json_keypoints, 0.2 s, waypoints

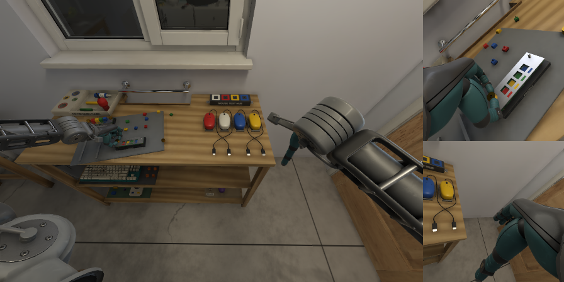R 578 40 236, 0 0 -100, 100 0 0, 96, tips 15 -12 123, 21 106 124, 4 106 125, -13 107 122. L 267 676 27, -1 -1 -100, -86 -51 1, 5, tips 18 -32 106, 18 -60 109, 6 -45 63, -10 -43 56. Camera 216 49 624, 46 40 -80, 66 -76 0
{"right": {"points": [578.2, 39.5, 355.9, 520.2, 39.6, 235.9, 636.2, 39.6, 235.9], "thumb": [14.9, -12.0, 123.1], "index": [21.1, 105.6, 124.2], "middle": [3.9, 106.3, 125.3], "ring": [-12.5, 106.7, 121.6]}, "left": {"points": [267.5, 677.0, 147.2, 255.9, 669.5, 27.3, 277.6, 682.3, 27.1], "thumb": [18.2, -32.3, 106.4], "index": [18.0, -59.8, 108.5], "middle": [6.2, -45.2, 62.5], "ring": [-9.8, -43.5, 56.3]}}

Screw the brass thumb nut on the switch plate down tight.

{"right": {"points": [578.2, 39.6, 356.0, 520.1, 39.5, 236.0, 636.1, 39.6, 236.0]}, "left": {"points": [266.9, 677.7, 147.2, 256.9, 672.7, 27.3, 275.3, 680.5, 27.1], "thumb": [17.4, -35.4, 104.4], "index": [19.1, -51.8, 104.4], "middle": [6.1, -45.3, 63.3], "ring": [-9.8, -42.6, 56.8]}}
